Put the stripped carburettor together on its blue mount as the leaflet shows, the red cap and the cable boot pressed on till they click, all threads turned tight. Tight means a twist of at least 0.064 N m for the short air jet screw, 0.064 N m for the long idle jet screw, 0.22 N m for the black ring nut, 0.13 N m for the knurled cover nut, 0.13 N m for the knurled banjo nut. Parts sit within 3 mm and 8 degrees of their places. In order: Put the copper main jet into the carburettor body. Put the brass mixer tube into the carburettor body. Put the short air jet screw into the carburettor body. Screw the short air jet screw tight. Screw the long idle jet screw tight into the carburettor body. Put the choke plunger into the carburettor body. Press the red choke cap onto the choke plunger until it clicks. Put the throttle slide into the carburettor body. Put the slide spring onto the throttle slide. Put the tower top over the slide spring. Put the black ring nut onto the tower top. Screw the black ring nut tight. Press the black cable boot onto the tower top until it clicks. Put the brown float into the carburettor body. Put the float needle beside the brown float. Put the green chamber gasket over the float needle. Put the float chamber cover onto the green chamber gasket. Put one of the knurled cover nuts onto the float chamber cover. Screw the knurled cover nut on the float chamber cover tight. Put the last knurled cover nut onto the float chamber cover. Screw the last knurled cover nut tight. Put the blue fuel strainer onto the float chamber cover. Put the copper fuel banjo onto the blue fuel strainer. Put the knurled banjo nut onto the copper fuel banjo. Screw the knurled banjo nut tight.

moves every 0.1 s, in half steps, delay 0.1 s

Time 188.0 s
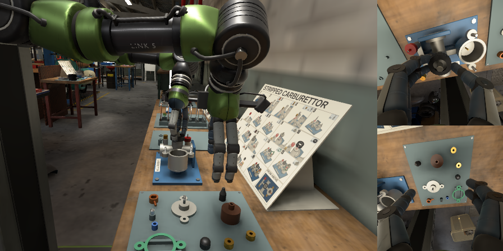C517 R516549348500600500506500400099t500441645i512557647m488557647e432488346 L494559413501600500455501411038t500529644i512474646m488474646e422488455

L496498500500624502500t500492498i500508498m500509498
L496496500502586502500t500497500i500503500m500503500
L496496500502536502500t500501500i500499500m500499500
L496496500502466500500t500502500i500498500m500499500
L498498500502412500500t500503500i500498500m500498500
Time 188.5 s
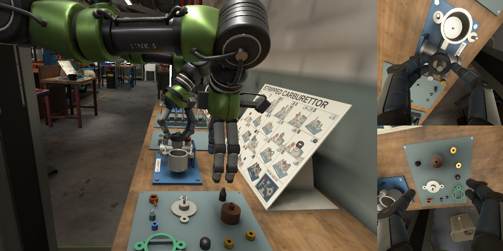C517 R516549348500600500506500400099t500441645i512557647m488557647e432488346 L494558413500600500410500457041t500530645i512472647m488471647e430486451

L498498502500378500500
L498500502500368500500t500501500
L498500502500366500500t500499500
L500498502500364498500
L500498500500364498500
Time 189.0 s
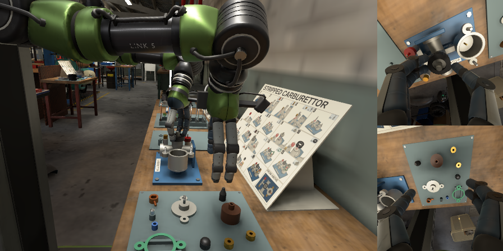C517 R516548348500600500506500400099t500441645i512557647m488557647e432488346 L494559413499600501480501402044t500531645i512470647m488470647e415489457

L500498500500366496500t500497501i500505500m500505500
L500500500498374496500t500496501i500506500m500506500
L502500502498384496500t500501501i500506500m500506500
L502500500498410496500i500500499m500506500
L502500500500450496500t500495499i500503499m500503499
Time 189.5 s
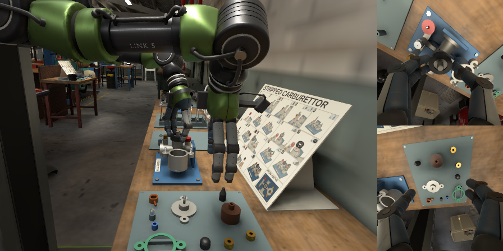C517 R516548348500600500506500400099t500441645i512557647m488557647e432487346 L494559413498600500571502429040t500532646i512474647m488475647e405489461

L502500498500480496500t500489497i500506498m500506498
Lt500485496i500510498m500510497
Lt500486496i500511497m500512496
L498498500
hold
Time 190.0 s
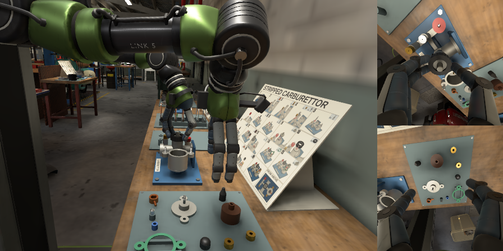C517 R516549348500600500506500400099t500441645i512557647m488557647e432487346 L494559413500600500580501441037t500529645i512474646m488474647e404489461

L498498502500520500500
L498500502500556500500
L498500500500588500500
L498498500498612500500
L498498500498624500500
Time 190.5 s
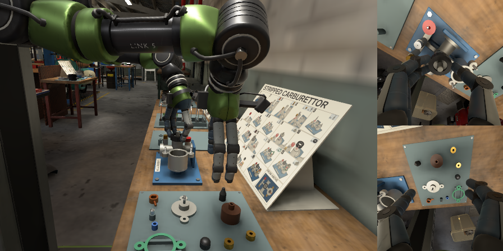C517 R516549348500600500506500400099t500441645i512557647m488557647e432487346 L494559413500600501545501411037t500529645i512474646m488475646e407489460

L498498500498630500500
L498498498498632500500
L498498498498634502500
L498498500498634502500
L496498500500632502500
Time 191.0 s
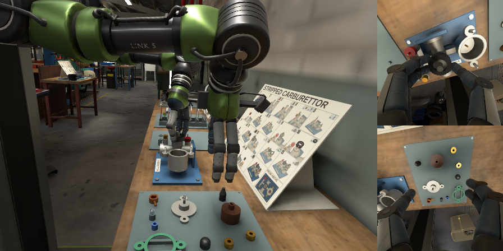C517 R516549348500600500506500400099t500441645i512557647m488557647e432488346 L494559413501600500446500416037t500529645i512474646m488474646e422488454

L496498500500624502500t500491498i500508498m500509498
L496496500502586502500t500497499i500503499m500503499
L496494500502536502500t500501500i500499500m500499500
L496494500502466500500t500502500i500498500m500499500
L498496500502412500500t500504500i500498500m500498500
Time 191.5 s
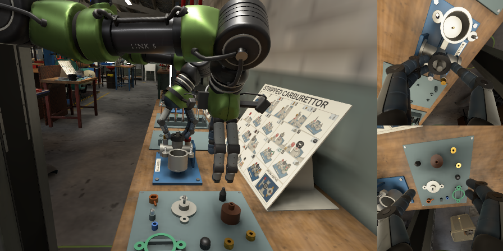C517 R516549348500600500506500400099t500441645i512557647m488557647e432488346 L494559413500600500412500453041t500530645i512471646m488471647e430486451

L498498500500378500500i500498500
L498500502500368500500t500501500
L498500502500366498500
L500500502500366498500
L500498500498364498500i500499500m500498500
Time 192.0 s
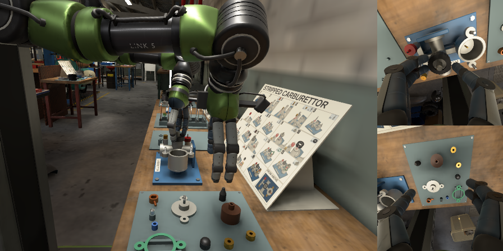C517 R516549348500600500506500400099t500441645i512557647m488557647e432488346 L494559413499600501491501400045t500532645i512469646m488470647e415489457

L500498500498366498500t500497501i500504500m500505500
L500498500500374496500t500496501i500505500
L500498500500384496500t500496500
L502498500500410496500t500501500i500501500m500505500
L502500500498450496500t500496499i500502499m500503499
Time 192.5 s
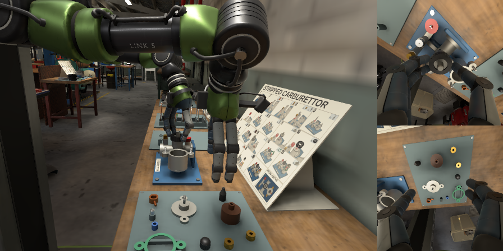C517 R516549348500600500506500400099t500441645i512557647m488557647e432487346 L494559413498600501575502434040t500531646i512473647m488474647e405489461

Lt500490497i500506498m500506498
L500502500t500486496i500510498m500510497
L498502500500518498500t500487497i500510498m500511497
L498502502500554500500m500512497
L498500502500588500500
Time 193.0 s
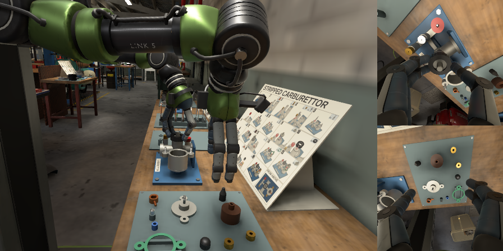C517 R516549348500600500506500400099t500441645i512557647m488557647e432487346 L494559413500600500572500431038t500529645i512473646m488474646e404489461

L498500500500612500500
L498502500498624500500
L498500500498632500500
L498500500498634500500
L498500500498634502500
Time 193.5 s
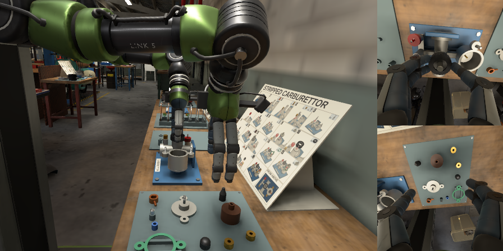C517 R516549348500600500506500400099t500441645i512557647m488557647e432487346 L494559413501600501485501401038t500529645i512474646m488474646e415489457

L498500500500634502500
L496500500500634502500
L496500500500626502500t500491498i500507498m500508498
L496498500500588504500t500497499i500502499m500503499
L496496498500536502500t500501500i500499500m500499500
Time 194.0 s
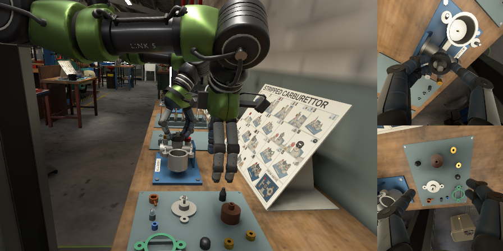C517 R516549348500600500506500400099t500441645i512557647m488557647e432488346 L494559413501600500411500455038t500529645i512473646m488473646e430486451

L496496498502466502500t500502500i500498500m500498500
L496498500502412500500t500504500i500497500m500498500
L498498500500380500500m500498500
L496498502498370500500t500501500m500499500
L498498500498368500500i500499500m500498500
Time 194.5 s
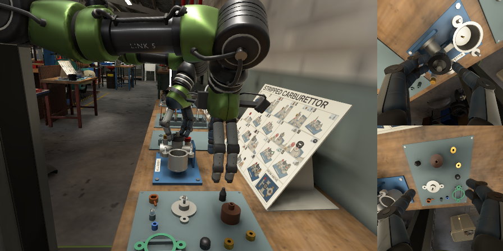C517 R516548348500600500506500400099t500441645i512557647m488557647e432488346 L494558413500600501452501412046t500533645i512469646m488470647e422488455

L498500502498366500500i500499500
L500500500500366498500
L500498502500368498500t500497501i500504500m500505500
L500498500500376496500t500496501
L498500500500386496500t500496500i500505500m500505500
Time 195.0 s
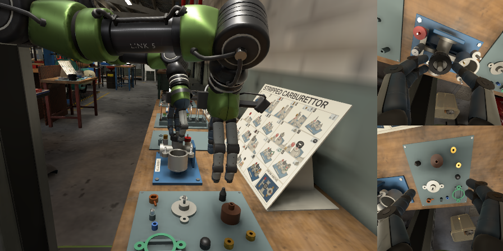C517 R516549348500600500506500400099t500441645i512557647m488557647e432488346 L494559413498600501551502414042t500531646i512471646m488472647e407489460

L500502500498412496500t500500499i500504500m500505500
L500500500498450496500i500501501m500502500
Lt500494499i500503500m500504499
Lt500488498i500506498m500507498
Lt500485497i500510497m500511497
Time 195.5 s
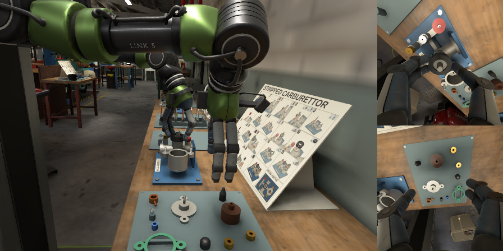C517 R516549348500600500506500400099t500441645i512557647m488557647e432487346 L494559413500600500580500440039t500529645i512473647m488473647e404489461

Lt500489497i500508497m500510497
L496500500500520500500t500492498i500507498m500509498
L496502500500556500500
L496500500500588500500m500508498
L498500500500610500500
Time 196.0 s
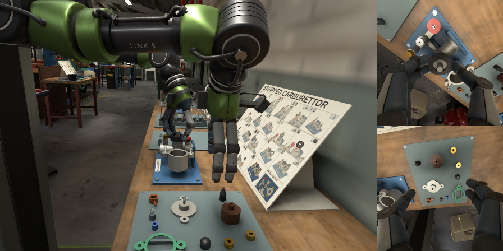C517 R516548348500600500506500400099t500441645i512557647m488557647e432487346 L494559413500600501560501420038t500529645i512473646m488474647e405489460

L498500500498624500500t500489498m500508498
L498500500498630500500t500488497i500508498m500509498
L498500500498632502500t500487497i500509498m500510498
L496500500500634502500m500510497
L496500500500634502500i500510498m500511497
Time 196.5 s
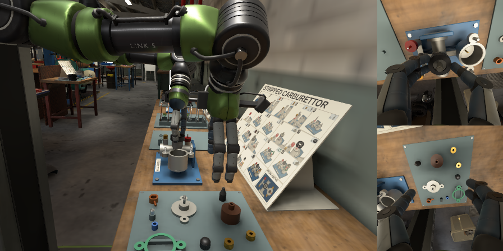C517 R516549348500600500506500400099t500441645i512557647m488557647e432488346 L494559413501600500465501406038t500529645i512473646m488474647e419488456

L496500500500632502500
L496498502500624502500t500491498i500508498m500508498
L496496500500586502500t500497499i500503499m500503499
L496496500500534502500t500501500i500499500m500499500
L498496500500466500500t500503500i500498500m500499500
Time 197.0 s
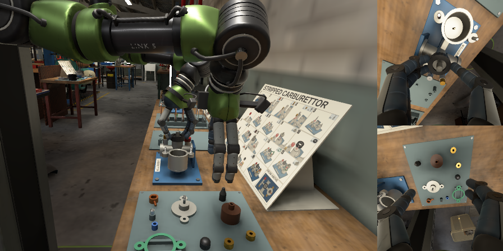C517 R516549348500600500506500400099t500441645i512557647m488557647e432488346 L494559413500600500409500459040t500529645i512471646m488471647e430486451

L498496500502412500500t500504500i500498500m500498500
L498498502502380500500i500498500
L498498502500368500500t500501500
L500498502498364498500m500499500
L500498500498364498500i500499500
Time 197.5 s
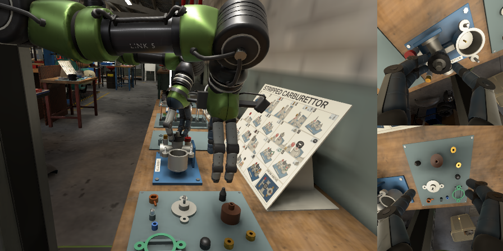C517 R516548348500600500506500400099t500441645i512557647m488557647e432488346 L494559413499600501470501404046t500532645i512469646m488469647e418488456

L500498500498364498500t500501500m500499500
L500498500500366498500t500497501i500504500m500504500
L500498500500374496500t500496501m500505500
L500498500500384496500t500499500i500504500m500505500
L502498500498412496500t500501500i500504500m500505500
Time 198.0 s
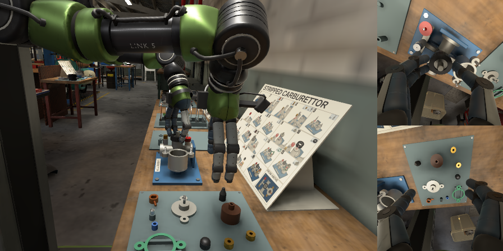C517 R516549348500600500506500400099t500441645i512557647m488557647e432488346 L494559413498600501565502424041t500531646i512472646m488473647e405489460

L502498500498450496500i500504500m500505500
L502500500498480496500t500498500i500499500m500501500
Lt500493498i500503499m500504498
L498500498500518498500t500488497i500507498m500508497
L498500500500556500500t500487497i500510498m500512497
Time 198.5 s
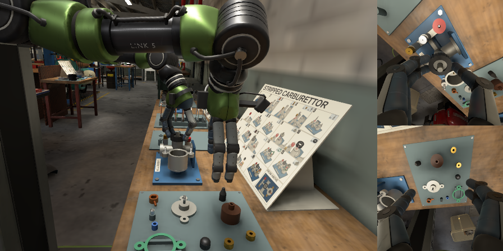C517 R516548348500600500506500400099t500441645i512557647m488557647e432487346 L494559413500600500579500438039t500530645i512474646m488474646e404489461

L498500500500588500500
L498500498498612500500t500488497
L496500498498624500500
L496500498498630500500
L496500498498632500500
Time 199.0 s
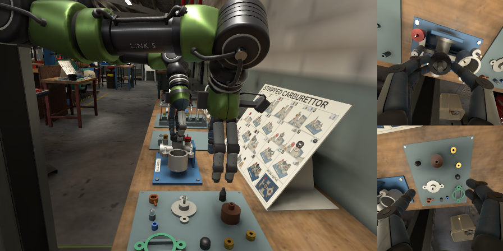C517 R516549348500600500506500400099t500441645i512557647m488557647e432487346 L494559413500600501506501400038t500529645i512474646m488474646e412489458

L496500498498634502500
L496500500500634502500
L496500500500632502500
L496498500500624502500t500492498i500508498m500509498
L496496500500586502500t500497499i500503499m500503499
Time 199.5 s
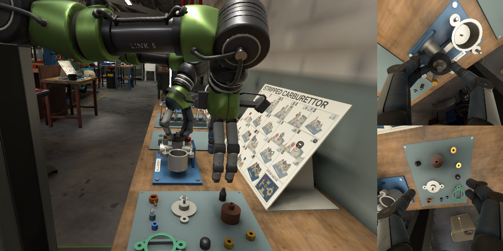C517 R516549348500600500506500400099t500441645i512557647m488557647e432488346 L494559413501600499417500444038t500529645i512474646m488474647e428487452

L496496500502534502500t500501500i500499500m500499500
L496496500502466500500t500502500i500498500m500499500
L498498500502412500500t500504500i500498500m500498500
L498498502502380500500
L498500502500368500500t500501500i500499500
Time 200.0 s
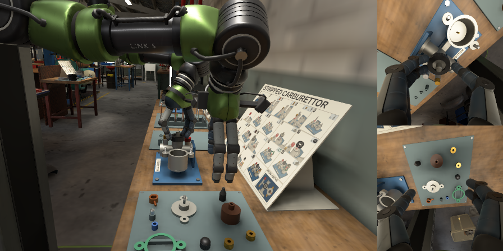C517 R516549348500600500506500400099t500441645i512557647m488557647e431488346 L494559412500600500434500425045t500532645i512470647m488470647e425487453

L498500502500364498500
L500500502500364498500
L500498502500364498500
L502498502500366498500t500497501i500504500m500505500
L500498500500374496500t500496501i500505500
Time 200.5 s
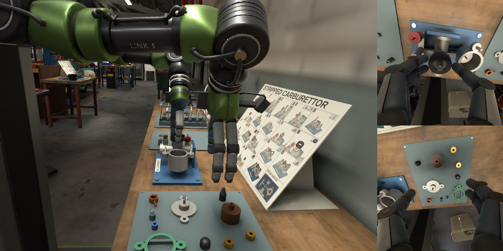C517 R516549348500600500506500400099t500441645i512557647m488557647e432488346 L494559413498600501533502405044t500531645i512470647m488471647e409489459

L502500500500384496500t500501501i500505500m500505500
L502500500498412494500i500505500m500505500
L502500500498450496500i500499500m500505500
L500498500498480496500t500493499i500503499m500504499
Lt500488497i500507498m500507498
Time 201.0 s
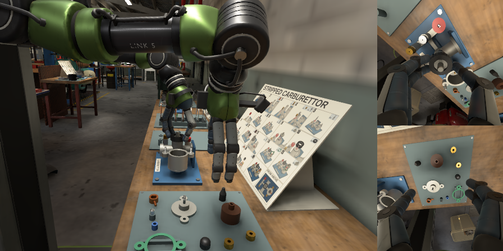C517 R516548348500600500506500400099t500441645i512557647m488557647e432487346 L494559413499600500580501440041t500532646i512473647m488474647e404489461

Lt500485496i500511497m500511496
Lm500512496
L498500500500520500500
L498500500500556500500
L498500500500588500500m500512497
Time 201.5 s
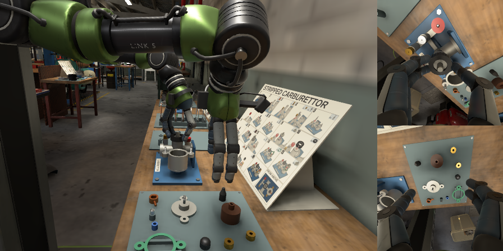C517 R516548348500600500506500400099t500441645i512557647m488557647e432487346 L494559413499600500572501430038t500530645i512474646m488475646e404489461

L498500500500610500500
L498498500498624500500
L498498500498632500500
L498498498498634500500
L498498498498632500500
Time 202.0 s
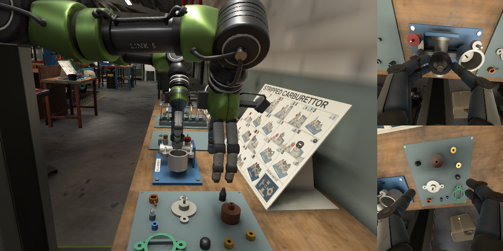C517 R516549348500600500506500400099t500441645i512557647m488557647e432488346 L494559413500600501485501401037t500529645i512474646m488475646e415489457

L498498498498632502500
L498498500500632502500
L498498500500626502500t500491498i500509498m500509498
L496496498502586502500t500497499i500503499m500503499
L496494498502534502500t500501500i500499500m500499500
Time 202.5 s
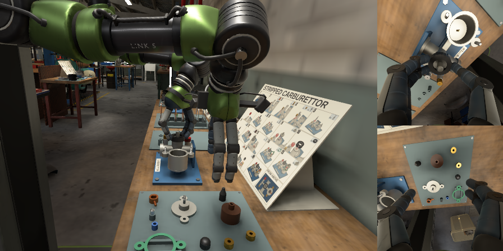C517 R516549348500600500506500400099t500441645i512557647m488557647e432488346 L494559413500600499411500455039t500529645i512473646m488474647e430486451

L498496498502466500500t500502500i500498500m500499500
L498496500500412500500t500504500i500498500m500498500
L498498500500380500500i500498500
L498498502500368500500t500501500
L498500502500366500500
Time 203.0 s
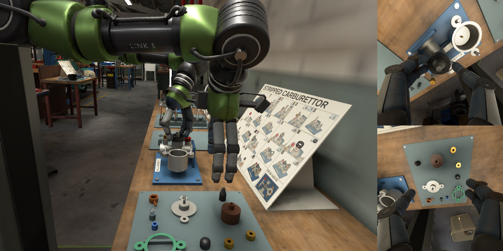C517 R516548348500600500506500400099t500441645i512557647m488557647e432488346 L494559412499600500451500413046t500533645i512469647m488470647e422488455

L500500502500364498500
L500500502500366498500i500499500m500498500
L500498502500368498500t500497501i500504500m500505500
L500498502500374498500t500496501i500505500
L500498500500384496500t500496500i500505500m500506500
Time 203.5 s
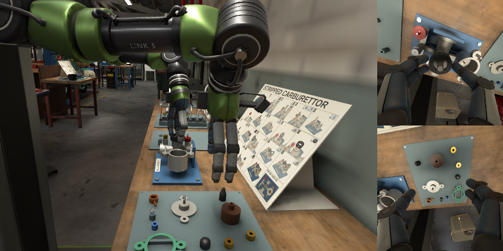C517 R516549348500600500506500400099t500441645i512557647m488557647e432488346 L494559413498600501550502414042t500531646i512472647m488473647e407489460

L502498500500410494500t500500499i500505500m500506500
L500500500498450494500t500498500i500501500m500501500
L500500500498480496500t500493499i500504499m500504499
L500502500t500488497i500507498m500509497
L498502500502520500500t500486496i500510497m500512496
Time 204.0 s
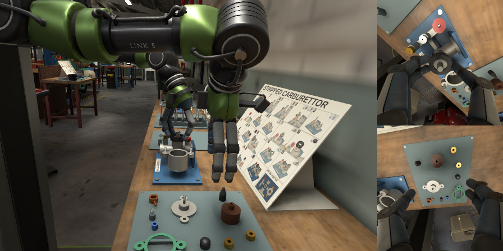C517 R516548348500600500506500400099t500441645i512557647m488557647e432487346 L494559413500600500580500441038t500529645i512474647m488474647e404489461

L498502500502556500500
L498502500500588500500
L498502500498610500500
L498500500498624500500
L498500500498632500500
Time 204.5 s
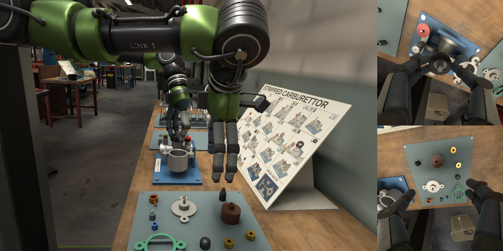C517 R516549348500600500506500400099t500441645i512557647m488557647e432487346 L494559413500600501527501404037t500529645i512474646m488475646e409489459

L496500498498634502500
L496500498500634502500
L496500500500634502500
L496500500500634502500
L496500500500626502500t500491498i500508498m500509498
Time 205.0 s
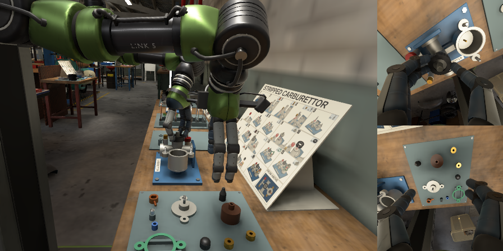C517 R516549348500600500506500400099t500441645i512557647m488557647e432488346 L494559413501600500430501428037t500528645i512473646m488474646e425487453

L496498500500588504500t500497500i500503500m500503500
L496496500500538504500t500501500i500499500m500499500
L498496500500468502500t500502500i500499500m500498500
L498498498500414500500t500503500i500498500m500497500
L498498500500380500500
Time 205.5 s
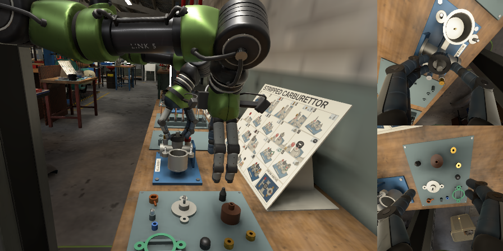C517 R516549348500600500506500400099t500441645i512557647m488557647e432488346 L494559413500600500421500438043t500531645i512471647m488471647e428487452

L496498500500370500500
L498498502500366500500
L500498502500366498500i500499500m500498500
L500498502498366498500
L500500500498368498500t500497501i500504500m500505500
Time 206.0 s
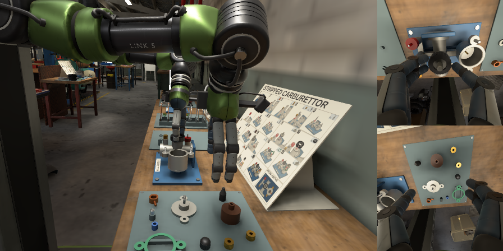C517 R516549348500600500506500400099t500441645i512557647m488557647e432488346 L494559413499600501513501401046t500532645i512469647m488469647e412489458

L498500500498376498500t500496501i500505500
L498500500500386496500t500495500i500505500m500506500
L500500500500412496500t500500499i500501500m500506500
L500500500500450496500t500495498i500502499m500503499
L500500500t500490498i500506499m500506498
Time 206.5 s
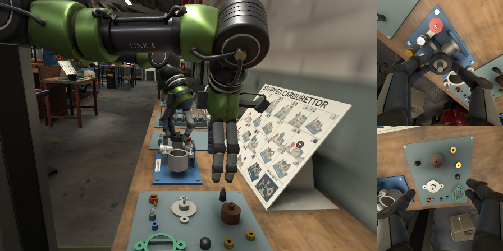C517 R516549348500600500506500400099t500441645i512557647m488557647e432487346 L494559413499600500579501439040t500531645i512473647m488474647e404489461

Lt500486497i500510498m500510497
Lt500486497m500512497
Li500511497
L498500502500518500500
L498500502500554500500
L498500502500586500500
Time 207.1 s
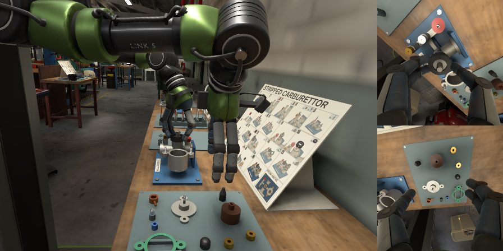C517 R516549348500600500506500400099t500441645i512557647m488557647e432487346 L494559413500600500576501435038t500528645i512473647m488474647e405489461

L498500500498610500500t500488497i500510497m500510497
L498500500498626500500t500487497m500510497
L498500500498634500500i500511497
L502498500498636500500m500508498
L506498500498636500500i500514497
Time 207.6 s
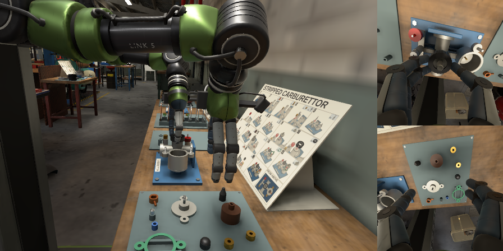C517 R516548348500600500506500400099t500441645i512557647m488557647e432487346 L493559413500600501497501400036t500528645i512472646m488477646e415489457

L508496498498636500500
L510494497498636500500t500488496i500513497
L510494495500628502500
L509494490500588502500
L505494490500546502500
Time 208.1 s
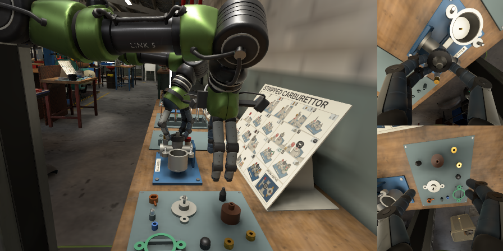C517 R516548349500600500506500400099t500441645i512557647m488557647e432487346 L493560414500600500414500449035t500526645i512470647m488479646e429486451

hold
hold
hold
Lt500493498i500511498m500504499
Lt500498500i500504500m500501500
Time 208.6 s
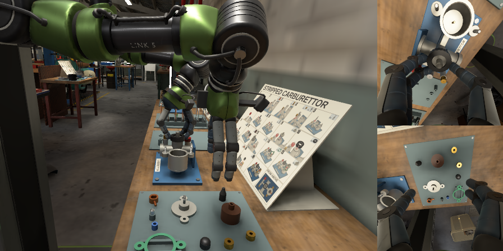C517 R516548349500600500506500400099t500441645i512557647m488557647e432488346 L493560415499600500409499459034t500525644i512469647m488479646e430486451

Lt500501500i500499500m500499500
Lt500502500i500498500m500498500
Lt500503500i500498500m500498500
L505494488t500503500i500497500m500498499
L502496492500502498500t500503500i500498500
